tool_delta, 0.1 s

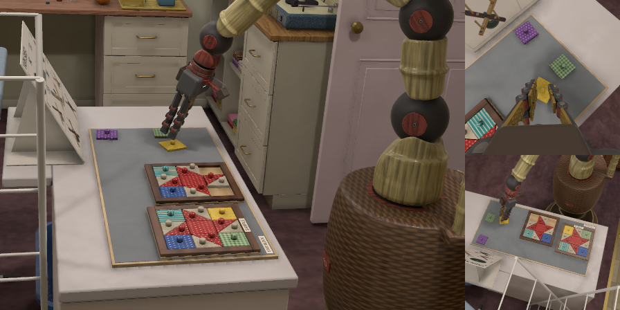R -96 730 1883, -34 93 17, 46 0 89, 26. Camera 795, 3 39 92, 100 -8 0

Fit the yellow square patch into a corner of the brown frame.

R496499512
